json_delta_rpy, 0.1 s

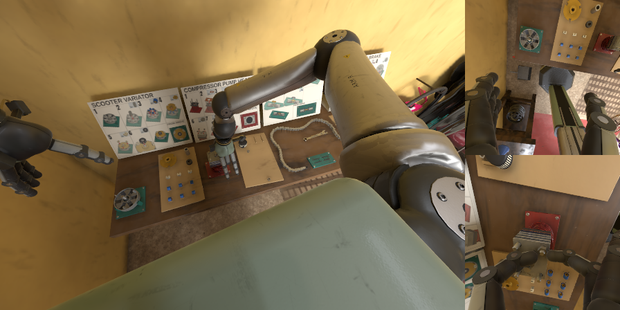R 493 -135 132, 14 3 -99, -99 -7 -14, 11, tips 0 -16 129, 23 101 130, 0 13 130, -23 102 130. L 415 250 422, 0 0 -100, 0 -100 0, 126, tips 0 76 145, 23 -74 147, 0 -74 147, -23 -74 147. Base. Head -23 57. Camera 120 -26 741, 50 -21 -84, -39 -92 0

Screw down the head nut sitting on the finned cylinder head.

{"right": {"position": {"x": -0.7, "y": -0.2, "z": 0.3}, "rotation": {"roll": -0.5, "pitch": -0.3, "yaw": 0.1}, "grip": 0.05, "thumb": {"thumb_x": 0.0, "thumb_y": 3.9, "thumb_z": -0.2}, "index": {"index_x": 0.0, "index_y": 1.1, "index_z": -0.6}, "middle": {"middle_x": 0.0, "middle_y": -2.6, "middle_z": -0.1}}}
